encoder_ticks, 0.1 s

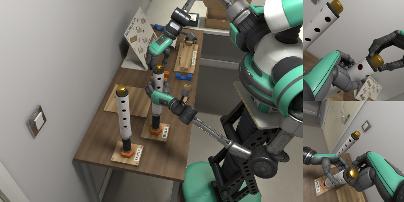R joints 131 63 -120 127 83 -56 45, 423 -149 447, 0 0 -100, 92 38 0, 27, tips 13 24 124, 21 66 126, 4 67 126, -12 60 122, -28 62 110. L joints 11 12 -39 105 60 -20 50, 428 -147 369, -5 -100 2, -100 5 0, 42, tips 15 -14 125, 21 -71 125, 3 -72 125, -13 -72 122, -28 -69 109. Torso joints 445. Base. Camera 588 718 1114, -11 -70 -70, -99 14 1
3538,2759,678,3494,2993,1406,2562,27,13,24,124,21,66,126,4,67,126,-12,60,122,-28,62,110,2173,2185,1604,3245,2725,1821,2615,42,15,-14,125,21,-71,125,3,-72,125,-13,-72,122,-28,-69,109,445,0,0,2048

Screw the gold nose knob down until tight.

3545,2656,688,3511,2894,1234,2978,13,21,63,107,20,41,116,5,54,120,-12,61,122,-28,62,110,2172,2184,1606,3245,2724,1820,2618,27,17,-48,116,20,-54,121,4,-64,123,-12,-67,121,-27,-66,108,445,0,0,2048
